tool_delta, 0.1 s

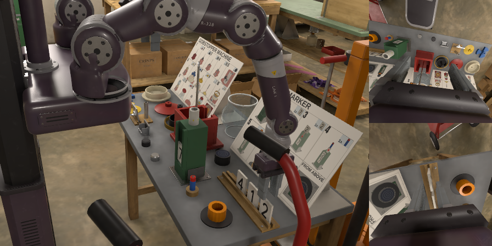R 253 639 813, -1 100 0, -91 -1 -40, 29. L -100 342 1195, 0 100 0, -38 0 92, 94. Base. Camera 743, 2 47 88, 100 -4 0

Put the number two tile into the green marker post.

R501500505500500500500 L500500500 B500500500
